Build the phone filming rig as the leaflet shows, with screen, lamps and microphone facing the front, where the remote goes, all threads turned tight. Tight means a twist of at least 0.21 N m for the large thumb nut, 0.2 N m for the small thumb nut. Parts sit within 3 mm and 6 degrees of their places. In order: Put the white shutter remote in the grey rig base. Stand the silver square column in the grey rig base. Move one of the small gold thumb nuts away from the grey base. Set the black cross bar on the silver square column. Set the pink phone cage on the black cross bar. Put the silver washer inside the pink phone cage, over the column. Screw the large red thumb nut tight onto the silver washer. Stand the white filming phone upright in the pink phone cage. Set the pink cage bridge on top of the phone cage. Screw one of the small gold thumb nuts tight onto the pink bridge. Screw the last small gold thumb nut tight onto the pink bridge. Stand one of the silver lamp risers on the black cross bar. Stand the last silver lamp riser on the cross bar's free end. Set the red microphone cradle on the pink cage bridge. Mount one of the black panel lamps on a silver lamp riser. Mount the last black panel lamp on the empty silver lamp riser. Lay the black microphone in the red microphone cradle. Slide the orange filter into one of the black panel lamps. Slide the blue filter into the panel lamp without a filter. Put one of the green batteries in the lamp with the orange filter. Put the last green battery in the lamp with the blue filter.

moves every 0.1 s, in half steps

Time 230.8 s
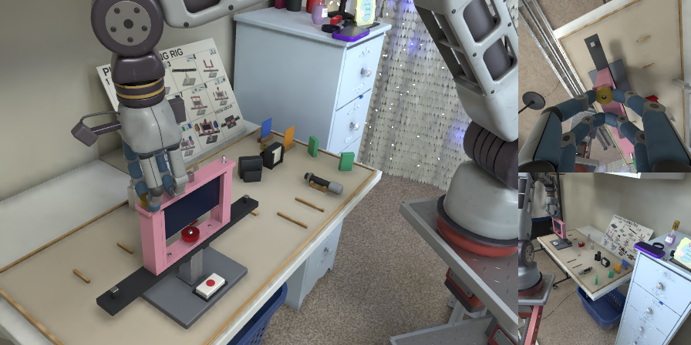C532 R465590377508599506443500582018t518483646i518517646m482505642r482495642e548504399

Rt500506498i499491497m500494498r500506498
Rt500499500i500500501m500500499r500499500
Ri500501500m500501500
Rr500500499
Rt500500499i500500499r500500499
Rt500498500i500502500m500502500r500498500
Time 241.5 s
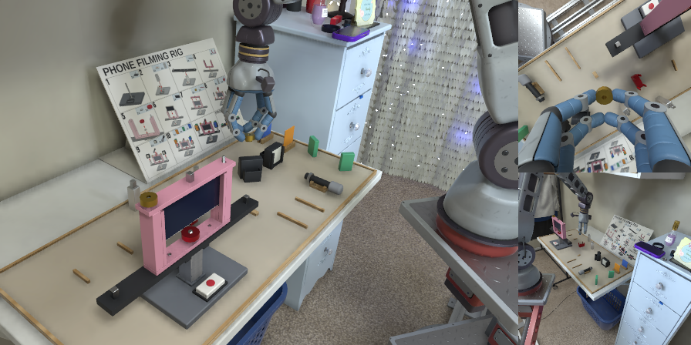C532 R495599451496599490413492451019t518483646i518517646m482506642r482493642e573487434

R487474441501416510500
R487472441501416510500
R487474441501416510500
R487474441503414510500
R487474441503414510500
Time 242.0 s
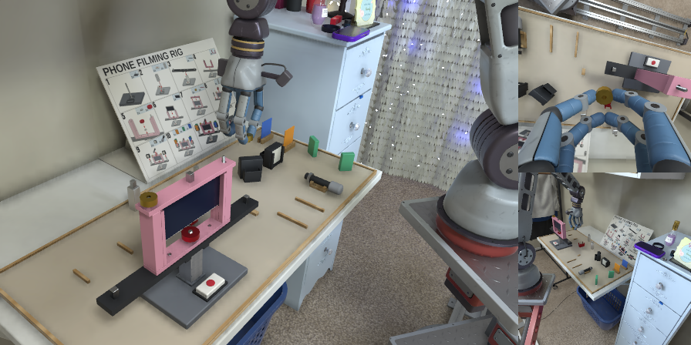C532 R492593435495599490470489405019t518483646i518517646m482506642r482493642e576485428

R489472441503414510500
R489474441503416510500
R487474439503416510500
R487476439503416510500
R487476441503414510500
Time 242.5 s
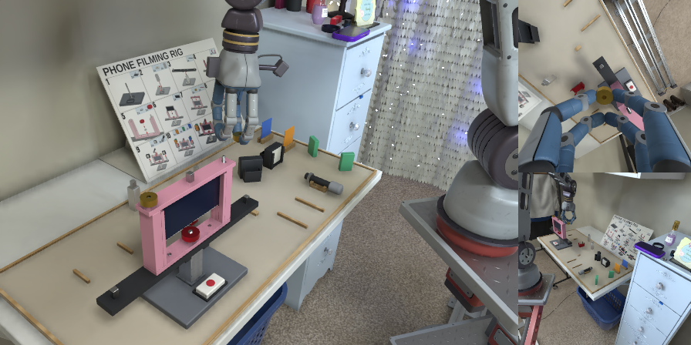C532 R488586420494599490542493410019t518483646i518517646m482506642r482493642e577484422

R487478441503414512500
R487484441503416510500
R488490445503424510500
R490496453503432508500
R495502465504450506500
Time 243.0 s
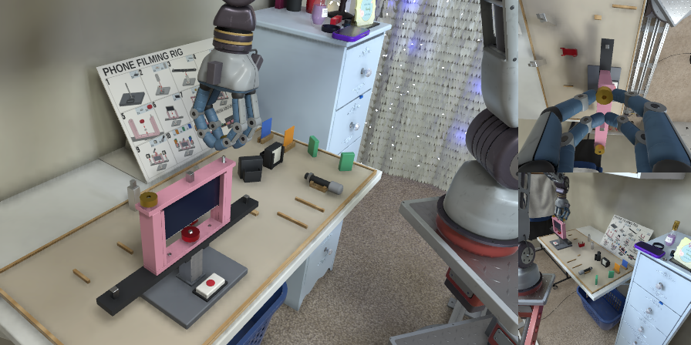C532 R485583407493599489590501456019t518483646i518517646m482506642r482493642e577484418

R496508478502468504500
R499510490500486502500
R498508496500494502500
hold
hold
hold
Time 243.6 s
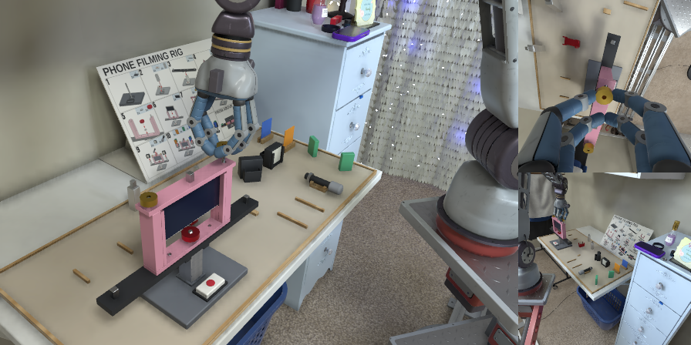C532 R485585405493599489594503465019t518483646i518517646m482506642r482493642e576484417

R502502500500494500500
R502504500500486500500
R502510500498480500500
R500512500498478500500
R502516500500484500500
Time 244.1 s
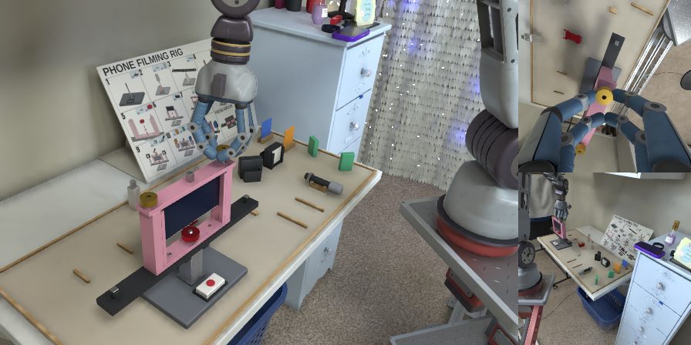C532 R485587404494599487598503478019t518483646i518517646m482506642r482493642e575485417

R502514500500490500500
R500514500
hold
R500504500
hold
hold
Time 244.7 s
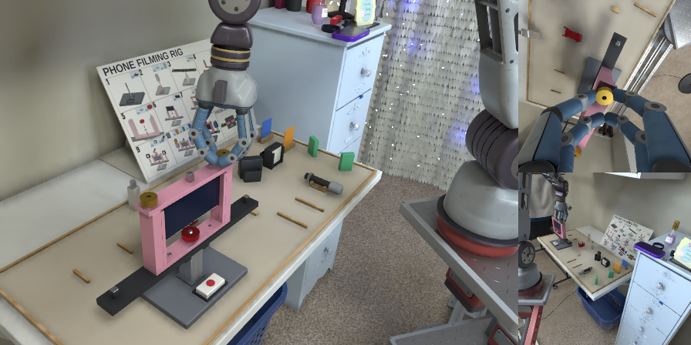C532 R486589404495599487598503481018t518483646i518517646m482506642r482493642e574485417

R494502504502546496500t500512496i500482493m500495498r500505498
R487504507505592492500i500481492m500494497r500507497
R487504509502618494500i500480492
R489502511500620498500t501512495
R493502513500622500500
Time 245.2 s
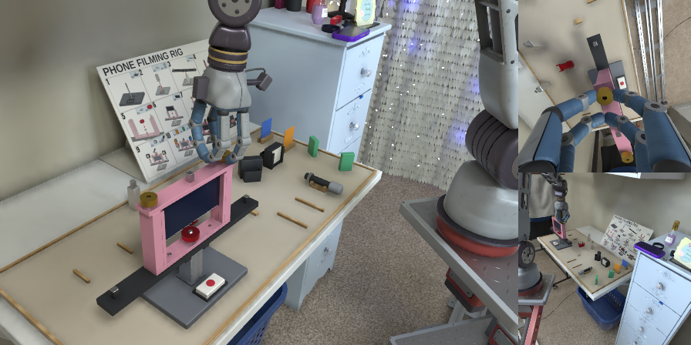C532 R483589406491599494554500416018t518484646i518518646m482506642r482494642e573485416

R495504516500622500500
R499502516500622500500
R501502516500622500500
R505502514500622498500
R507502513500622500500
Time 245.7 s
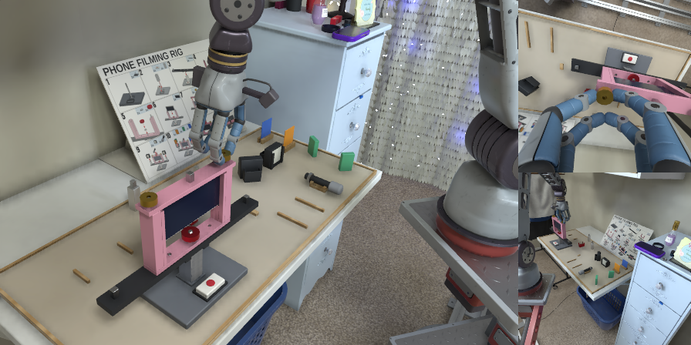C532 R483589410490599504463500407018t518483646i518518646m482506642r482494642e574485416

R509502511500622500500
R511502509500620500500
R514502505500620500500
R514502503500622500500
R514502499500622500500
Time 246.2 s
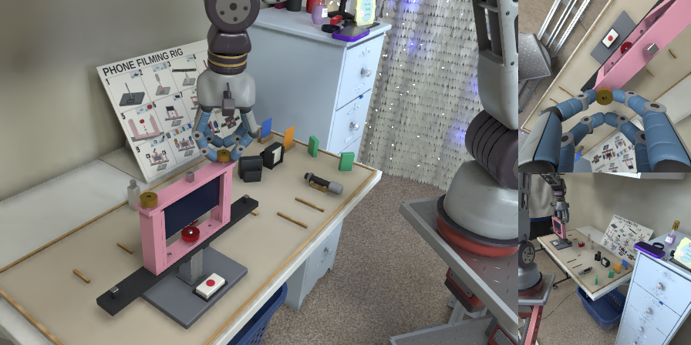C532 R486589412499599510400499497018t519483646i518517646m482506642r482494642e572486415

R514502497500622500500
R513502493500622500500
R511502491500622498500
R509502489500620498500
R507502487500620500500
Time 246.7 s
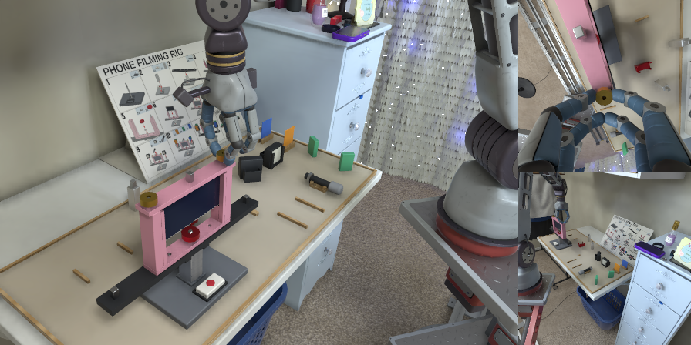C532 R490589410509599506447500585018t518483646i518517646m482506642r482494642e570487415

R503502484500622500500
R499502484500622500500
R495502486500622500500
R493500485500622500500
R491500487500622500500
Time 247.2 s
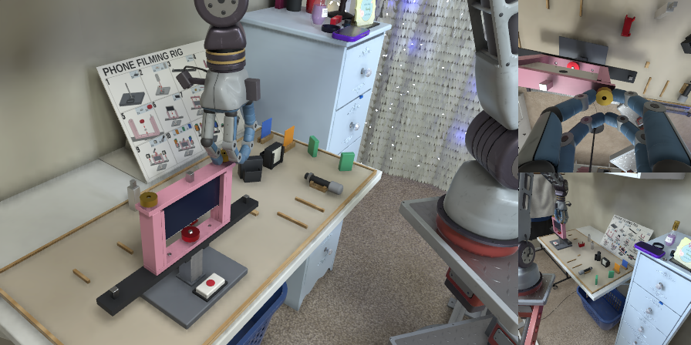C532 R490589406509599495548500588018t518483646i518517646m482506642r482494642e569487416

R489502489500622500500
R487502493500620500500
R484502495500614500500
R488502497500574500500
R494500500500532502500
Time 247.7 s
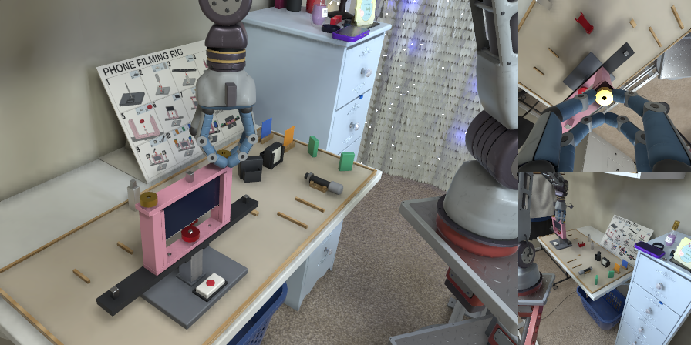C532 R487589404502599490598500522018t518483646i518517646m482506642r482494642e571487416

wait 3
Rt500506498i500490497m500497499r500503499
Rt500499500i500499500m500499500r500501500
Ri500501500m500501500r500499500
hold
Rt500499500m500501500r500499500
Ri500500499m500501500r500499500
Rt500496500i500503499m500504500r500496500
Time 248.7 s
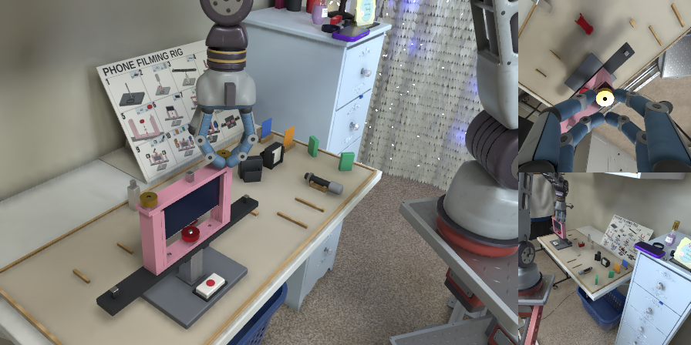C532 R487589405501599490598501521024t518481646i518520646m482508643r482491642e571486417

R500500500t500497500i500504500
Rt500499500i500503500
Rt500499500m500508502r500493502
R504498500500474500500m500510503r500491503
R510494501500430500500m500510503r500491503
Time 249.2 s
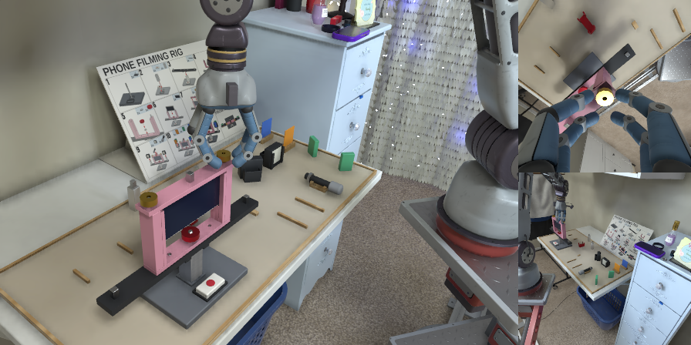C532 R487589405502599490595501532030t518477646i518523646m482518645r482482645e571486417

R514494503500394500500r500494502
R513496509500382500500m500504501r500496501
R511500513500382500500t500499501r500498501
R507500515500382500500
R503500514502382500500
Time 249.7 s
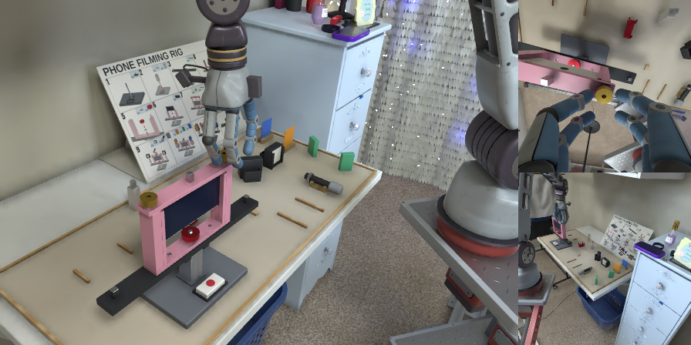C532 R490588407509600497523500597031t518476647i518523646m482523646r482477646e570487416

R501500516502382500500
R499500516500382500500
R495500516500380500500
R491500513500380500500
R489500511500382500500
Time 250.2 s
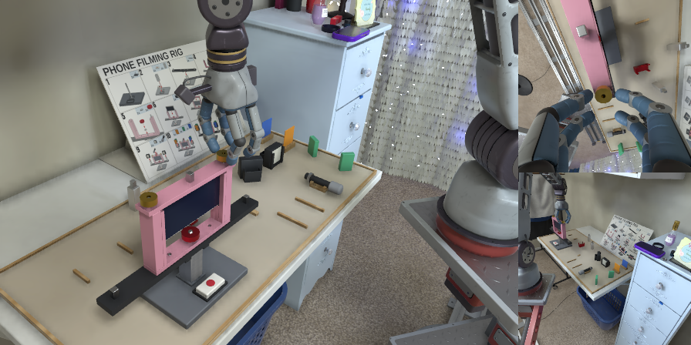C532 R489588411507600507436499576031t518476647i518523646m482523646r482477646e570487415

R487500509500382500500
R485500507500382500500
R486500503500382500500
R484500499500382500500
R484500497500380500500
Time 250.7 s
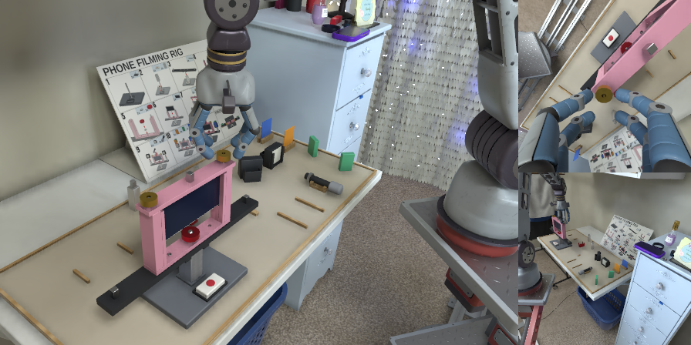C532 R486588413498599510401499485031t518476647i518523646m482523646r482477646e572486415

R485500493500380500500
R489500491500382500500
R489500489500382500500
R491500487500382500500
R495500486500380500500
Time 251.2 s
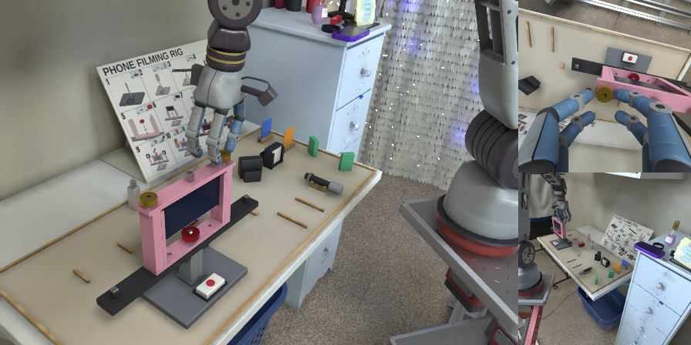C532 R482588410490599503472500404031t518476647i518523646m482523646r482477646e573486415

R499500484500382500500
R501500484500382500500
R505500484500382500500
R507500487498380500500
R509502489498380500500
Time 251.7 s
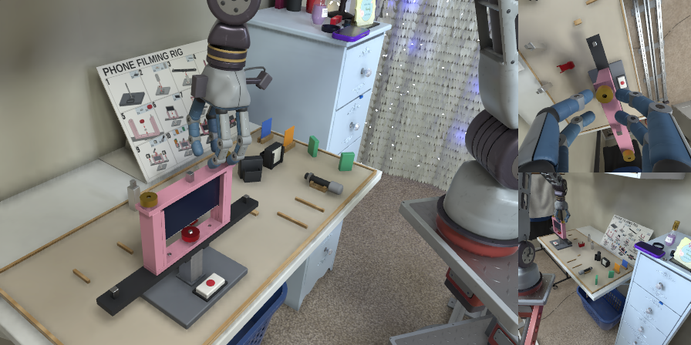C532 R483588406491599494560501420031t518476647i518523646m482523646r482477646e573485416

R513504491500380500500
R511504493500406500500
R506502496500450500500
hold
hold
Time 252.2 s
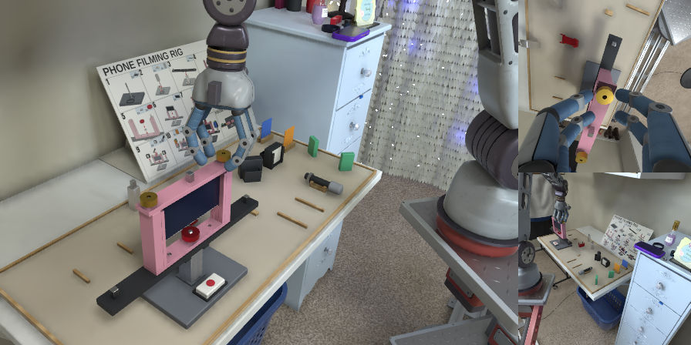C532 R485589404497599490596500472031t518476647i518523646m482523646r482477646e572486416

hold
Rt500503499i500499500m500499500r500501500
Rt500506499i500496500m500496500r500505500
Rt500505500
Rt500504500i500496500m500496500r500505500
Rt500504500i500499500m500496500r500505500
Rt500499500i500501500m500496500
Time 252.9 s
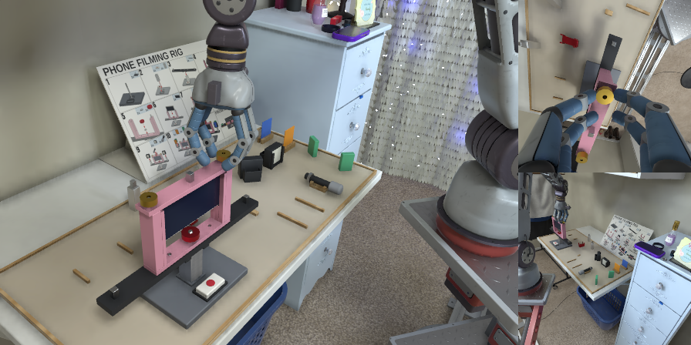C532 R485589404497599490596501472023t518482647i518520646m482519646r482482646e572486416

Rt500501500i500499500m500499500r500501500
Rt500506498i500490497m500494498r500507497
Rt500512496i500483495m500487495r500514494
Rt500514494i500480492m500483492r500517492
R498500500500506500500m500488495r500511495
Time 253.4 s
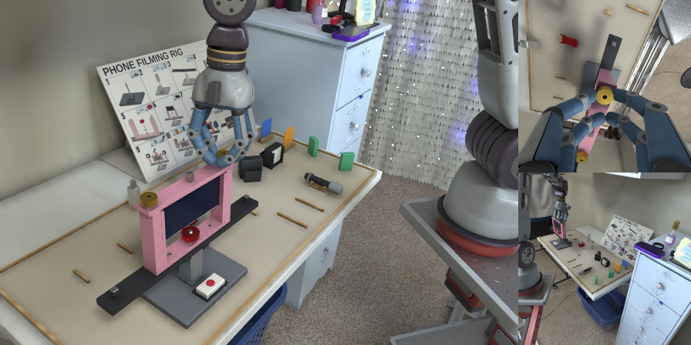C532 R485589404497599490596501472020t518483646i518519646m482507643r482495642e572486416

R494500502500544500500t500515494i500480492m500491496r500509496
R490500503500586500500t500512496i500483494m500494498r500506498
R489500507500612500500t500508498i500489497m500500501r500500501
R489500511500618500500t500509497i500487496m500498500r500502500
R493500513500620500500t500511496i500486495m500496498r500504498
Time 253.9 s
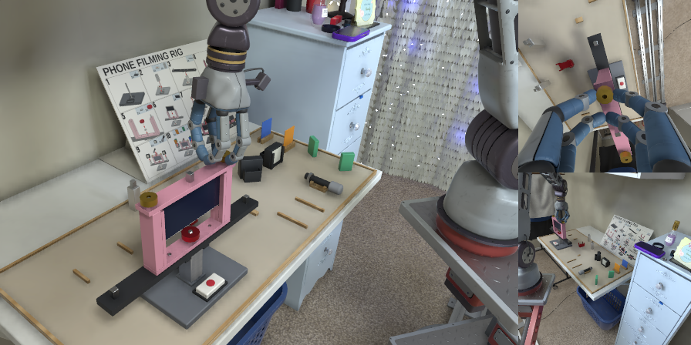C532 R483589406491599494555500417019t518483647i518518646m482508644r482494643e573486416

R495502514500620500500t500509496i500489496m500498499r500502499
R499502516500620500500t500510496i500488496m500498499
R501502516500620500500m500497499r500503499
R505500514500620500500t501512496i500486495m500495498r500505498
R507500513500618500500t501513495i500484494m500493497r500506497
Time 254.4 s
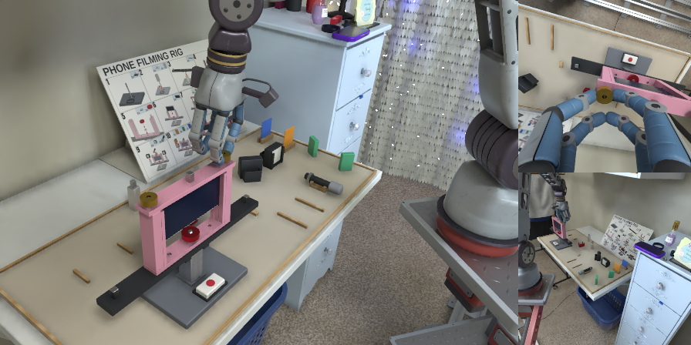C532 R482589410490599504466500406019t518483647i518518646m482508643r482494643e573486415

R511500511500618500500m500494497
R513500509500620500500i500486495r500505498
R514500505500620500500t500512496m500495498
R514500501500620500500
R514500499500620500500
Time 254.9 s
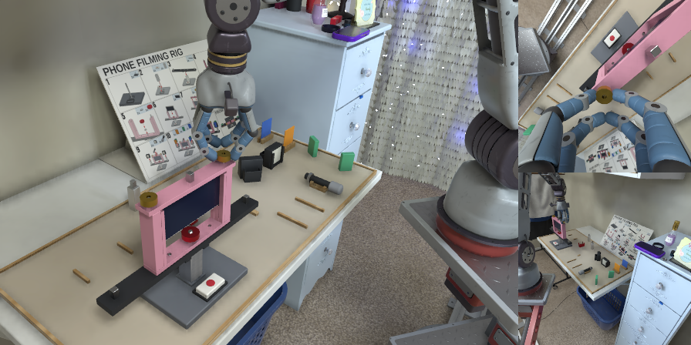C532 R485589413497599510402499480019t518483647i518518646m482507643r482495643e572486415

R514500495500620500500i500487495m500496498r500504498
R515500493500620500500t500511496i500488496r500503499
R513500491500620500500m500497499
R509502489500620500500i500489496r500502499
R507502487500620500500t501510496m500498499
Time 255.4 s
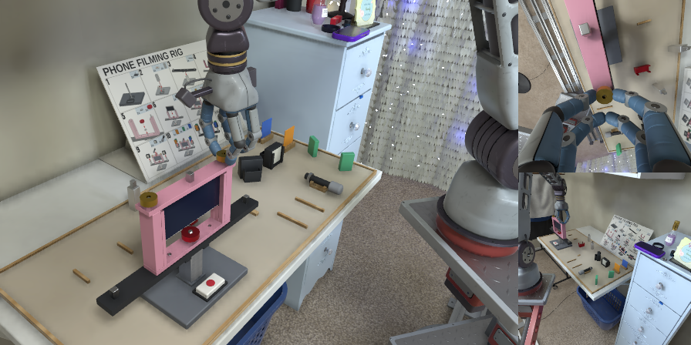C532 R490589411507599507433499575019t518483647i518518646m482507643r482495643e570487415

R503500484500620500500r500502499
R501500484500620500500
R497502484500620500500
R495500486500620500500
R491500487500618500500
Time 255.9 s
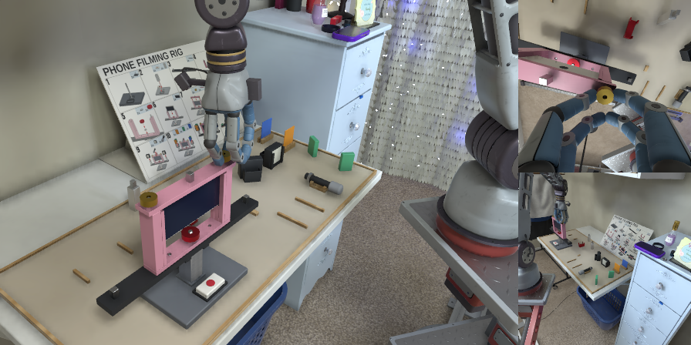C532 R490589406509600496540500592019t519484647i518518646m482508643r482494643e570487416

R489500489500618500500t500511496i500487495m500496498r500503498
R487500491500620502500
R487500493500612502500
R492500495500574500500i500486496r500504499
Ri500485495m500495498
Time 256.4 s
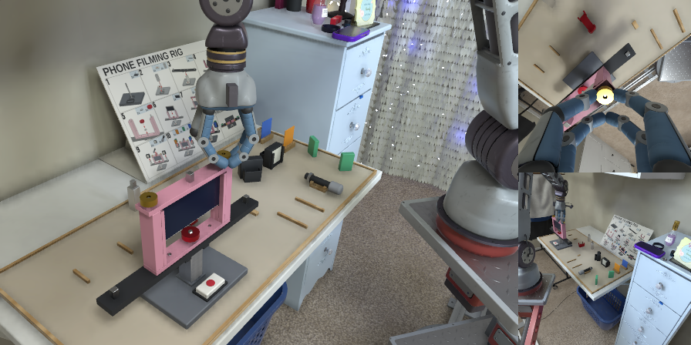C532 R487589404502600490597501524019t518484647i518518646m482507643r482494643e571487416

R500500500500506500500t500510496i500487496m500497499r500502499
Rt500508497i500490497m500499500r500501500
Rt500509496i500489496m500498499
Rt500505498i500494498m500499499
Rt500501500i500499500m500499500r500501500
Rt500499500i500501500m500501500r500500499
Rr500499500
Rt500499500i500501500m500501500
Ri500501500m500501500r500498500
Rt500495500i500505500m500505501r500494501
Rt500494500i500506500m500511502r500488502
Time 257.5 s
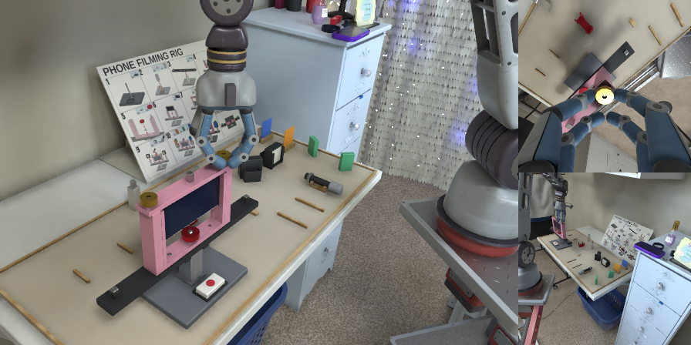C532 R487589404502600490598501521026t518480647i518521647m482510644r482491644e571486416

Rt500496499i500504500m500511502r500487502
Rt500499500i500501500m500509502r500490502
Ri500499500
Ri500498500m500503501r500497501
R504500500500474500500
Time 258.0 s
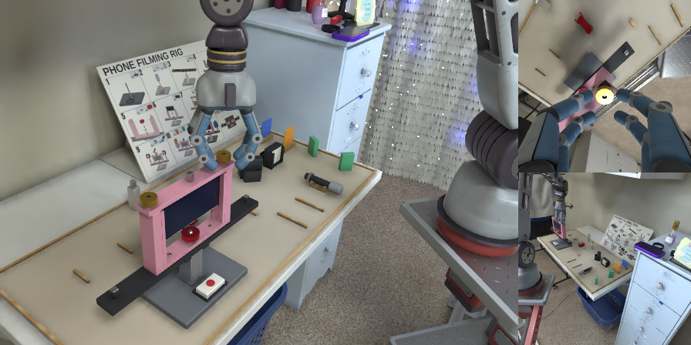C532 R487589404502600490598501521032t518476647i518524647m482522646r482478646e571486416

R510496503500430500500
R511496507500394500500m500501500r500499500
R511498511500380500500
R509500513500380500500
R509500515500380500500
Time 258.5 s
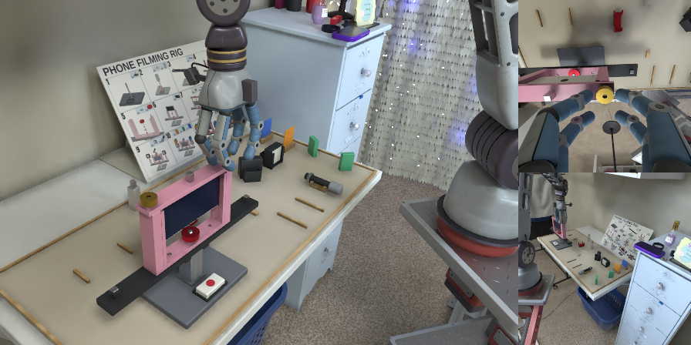C532 R490589406508600495551500586031t518476647i518523647m482523647r482477646e570487416

R505500516500380500500
R501500516500380500500
R497500516500382500500
R495500514500382500500
R491500513500380500500
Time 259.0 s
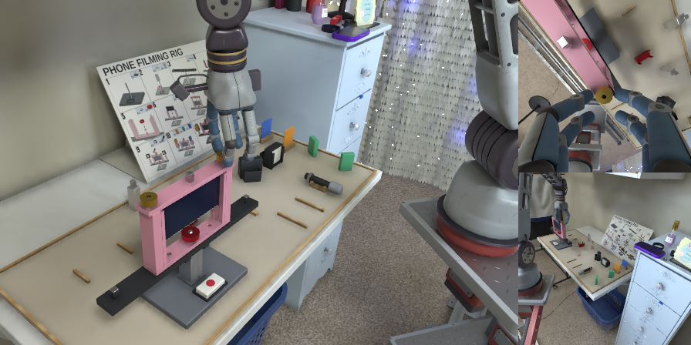C532 R490589410509600504461500592031t518476647i518523647m482523647r482477646e570487415

R489500511500380500500
R487500509500380500500
R485500507502380500500
R484500503500380500500
R484500499500382500500
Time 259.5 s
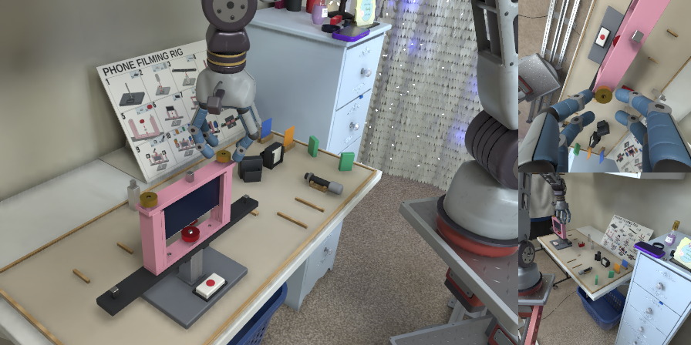C532 R486589412500599511400500502031t518476647i518523647m482523647r482477646e571486415

R484498497500382500500
R487498493500380500500
R487500491500380500500
R489500487500380500500
R493500485500380500500
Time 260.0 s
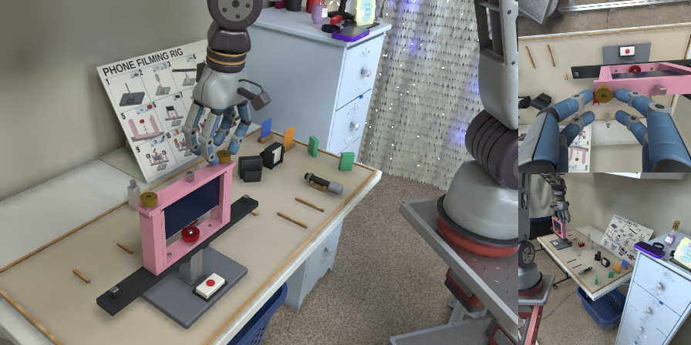C532 R483588411491599507439500421031t518476647i518523647m482523647r482477646e573486415

R497500486500380500500
R499502484500380500500
R501502484500380500500
R505502484500380500500
R507502487498380500500
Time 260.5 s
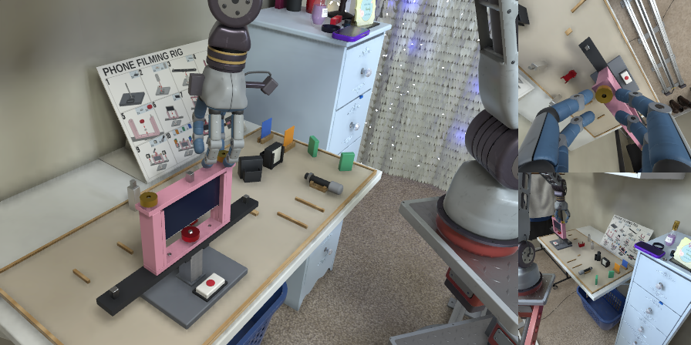C532 R482589406490599496547501412031t518476647i518523647m482523647r482477646e573485416

R507504490498406500500
R504504496500450500500
hold
R500500500500498500500
hold
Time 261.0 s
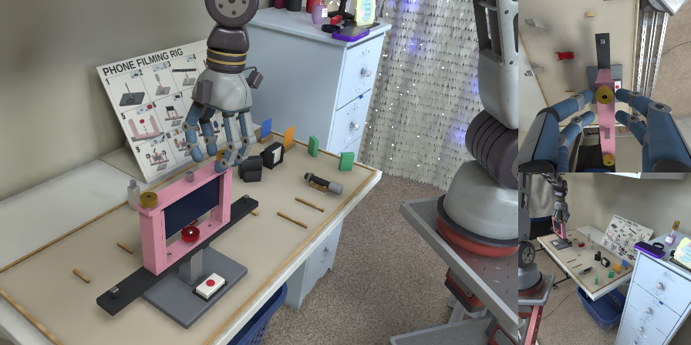C532 R484589405493599492579501439031t518476647i518523647m482523647r482477646e572486416

hold
Rt500503500i500498500m500498500r500501500
Rt500506500i500495500m500495500r500505500
Rt500506500i500495500
Rt500506500i500495500m500495500r500505500
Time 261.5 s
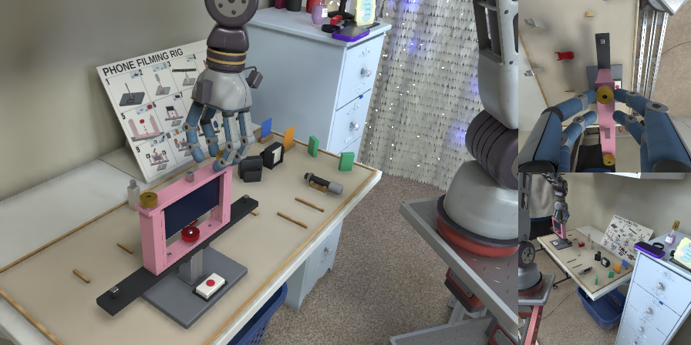C532 R483589405493599492579500439022t518482647i518520647m482519647r482481646e572486416

Ri500499500m500495500r500505500
Rt500502499i500498499m500499500r500501500
Rt500507497i500490496m500493497r500507497
Rt500512495i500483493m500487494r500513494
R500500500500508500500t500514494i500480492m500484493r500516493
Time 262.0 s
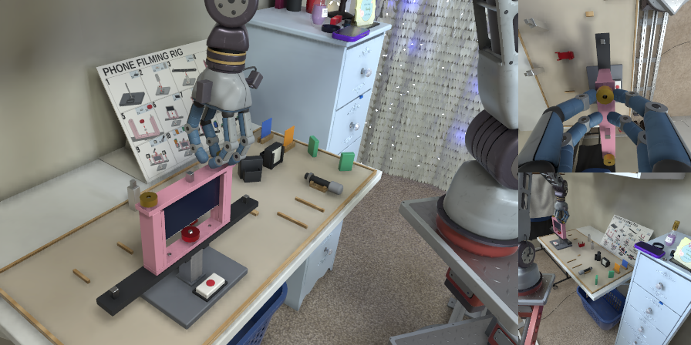C532 R483589405493599492579500439019t518484647i518518646m482508643r482492642e572486416

R498498504500546500500t500514494i500480492
R493498508500588500500t500515494i500479492m500492497
R493498511500612500500
R495500514500618500500i500481493
R499500516500620500500m500494498r500506498
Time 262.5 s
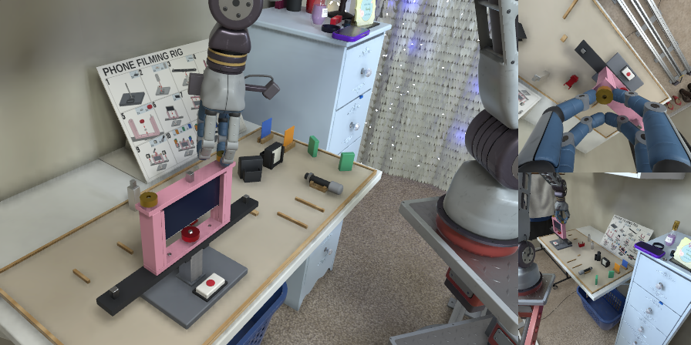C532 R482589408489599499512500401018t518483647i518517646m482506642r482494642e573485416

R501498516500622500500t501514494i500483493m500495498
R505498514500622500500t501514495i500483494r500505498
R507500513500622500500t500513495i500484494m500496498r500504498
R511500511500622500500i500485494m500497498
R511500509500620498500t500512495i500485495m500498499r500503499
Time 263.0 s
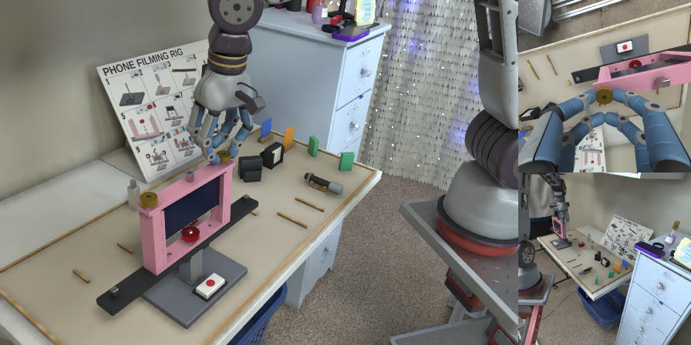C532 R484589412493599508420499441018t518483647i518518646m482506642r482493642e573486415

R514498505500620498500i500486495r500502499
R514500503500620500500
R516498499500622500500
R514498495500622500500
R515500493500622500500
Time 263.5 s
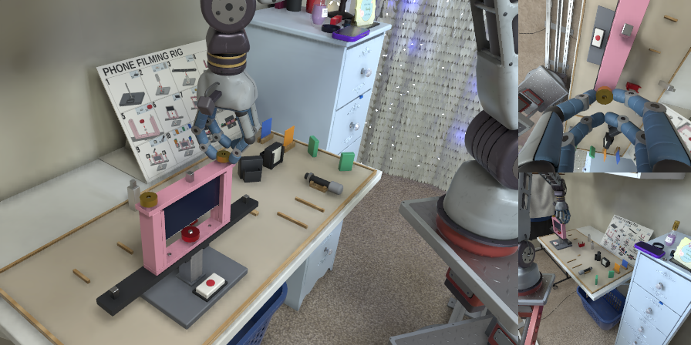C532 R488589412503599510405500530019t518483647i518518646m482506643r482493642e571487415

R513498489500620500500
R509498487500620500500
R507500485500620500500
R503500484500622500500
R501498484500622500500
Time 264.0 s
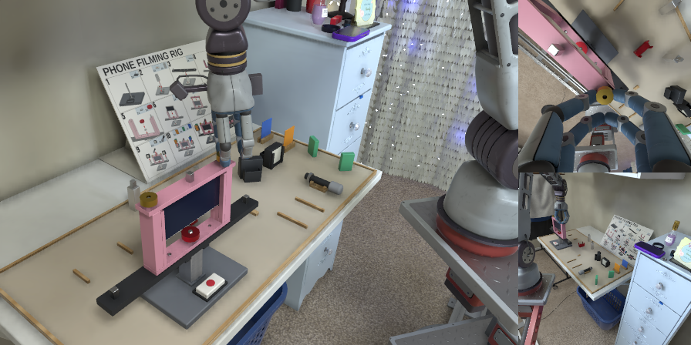C532 R491589409510599502488500599018t518483647i518518647m482506643r482493642e570487415

R497498484500620500500
R495498484500620500500
R491500485500620500500
R489500487500620502500i499484494m500497499r500503499
R487500491500620502500
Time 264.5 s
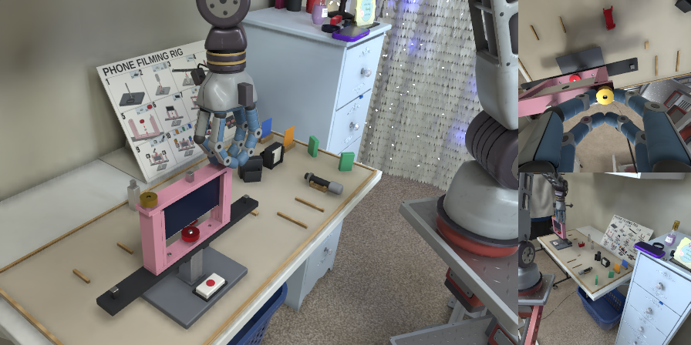C532 R489589405506600492580500560019t518484647i518518647m482506643r482493642e570487416

R487500493500612500500
R490500495500574500500
hold
R500498500500506500500
hold
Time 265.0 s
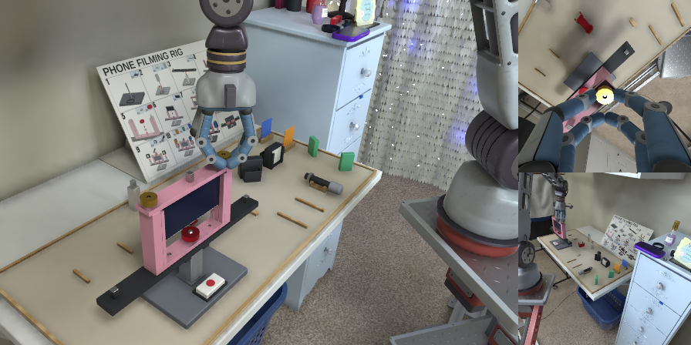C532 R487589404502599490598500521019t518484647i518518647m482506643r482493643e571487416

hold
Rt500506498i500492497m500499499r500502499
Rt500501500i500499500m500499500r500501500
Rt500499500i500501500m500501500r500499500
R500500500
Rt500499500i500501500m500501500r500498500
Rm500502500
Rt500495500i500505500m500506501r500494501
Rm500511502r500490502
Rm500512503r500489503
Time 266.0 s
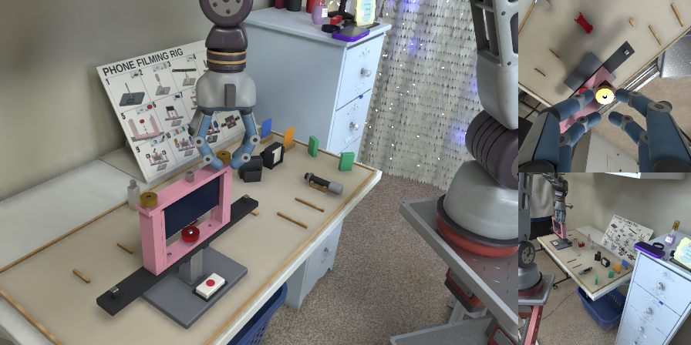C532 R487589404502599490598500521030t518478647i518523647m482513644r482487644e571487416

Ri500500499m500509502r500491502
Ri500499500m500506502r500494502
Ri500499500m500503501
R504498500500474500500
R510496503500428500500m500501500r500499500
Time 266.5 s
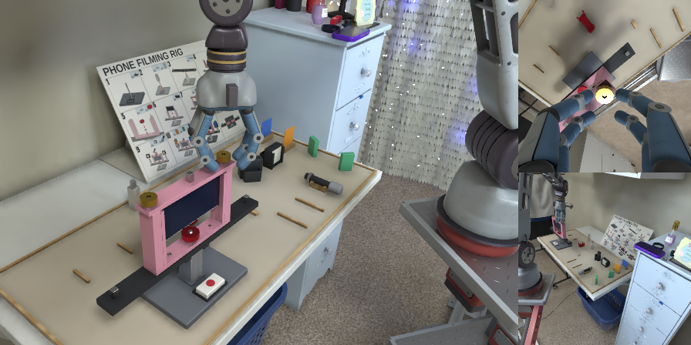C532 R488589404503600490595500532031t518477647i518523647m482523647r482477647e571487416

R511496507500392500500
R513498511500378500500
R511500513500378500500
R507500515500378500500
R503500516500378500500
